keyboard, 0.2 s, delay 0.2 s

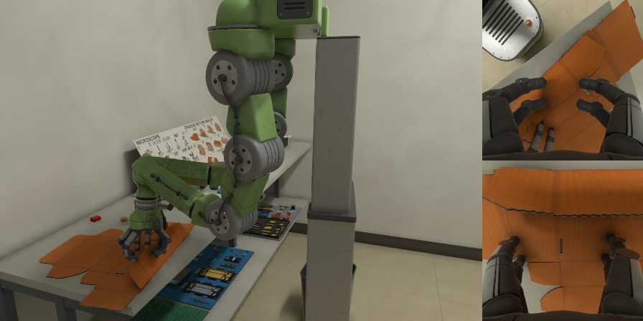R -318 582 1200, -1 100 0, -22 0 -98, 126, tips 18 -75 146, 18 75 146, -18 74 147, -18 -74 147. L -291 545 996, -9 99 -11, -83 -13 -53, 44, tips 19 30 132, 18 -30 131, -18 -32 134, -18 30 131. Base. Camera 596, 0 25 97, 100 2 0

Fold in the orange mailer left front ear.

R> x7 L> d18 r17 s5 q1 x1 middle 0 3 -2
